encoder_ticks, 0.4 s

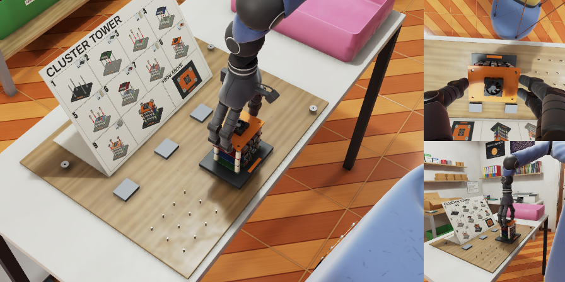R joints 123 27 -110 131 -67 19 84, 547 -44 130, 0 2 -100, -32 95 2, 100, tips 0 -64 176, 15 59 178, -15 59 178. Torso joints 554. Camera -79 463 1088, 51 -35 -78, -57 -82 0
3444,2352,793,3536,1290,2261,3005,100,0,-64,176,15,59,178,-15,59,178,554

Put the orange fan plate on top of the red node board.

3441,2352,792,3537,1291,2257,3005,85,0,-56,177,15,52,178,-15,54,178,554
